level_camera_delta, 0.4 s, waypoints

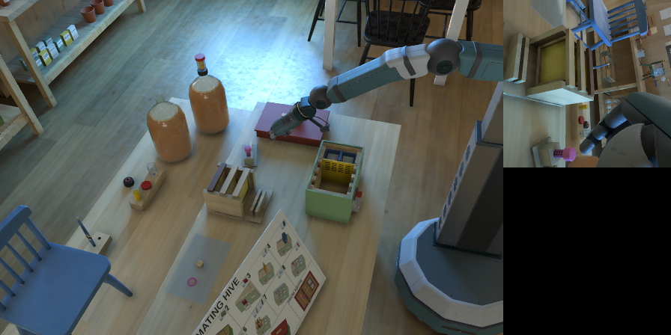R 9 1082 1127, -17 88 44, -93 0 -37, 16, tips 15 25 124, 15 68 125, 6 43 74. Base. Camera 2065, -6 74 67, 100 8 0

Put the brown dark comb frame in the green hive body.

R500500500500500500501t500500500i500500500m500500500 B601495442
